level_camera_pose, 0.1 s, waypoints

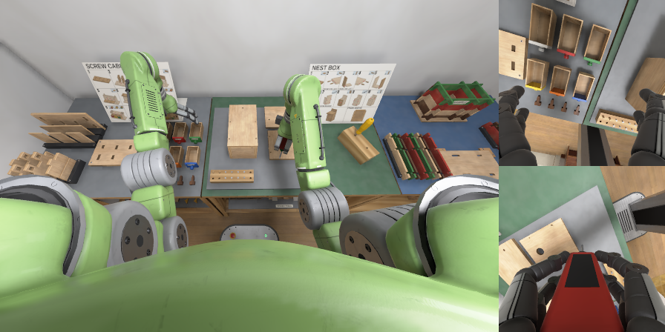R 141 568 363, 1 100 0, -42 0 -91, 35, tips 19 -24 146, 18 26 146, -18 26 146, -18 -25 146. L -313 567 456, 0 100 0, 96 0 27, 126, tips 19 89 137, 18 -89 137, -18 -89 137, -18 89 137. Base. Head 0 65. Camera 790, 0 91 42, 100 0 0
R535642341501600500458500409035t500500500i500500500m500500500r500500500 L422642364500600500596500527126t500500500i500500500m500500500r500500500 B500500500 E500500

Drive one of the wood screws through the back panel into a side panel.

R503642327501600499477500403020t499540478i500447465m500447465r500551466 L422642364500600500596500526126r500500499 E502499
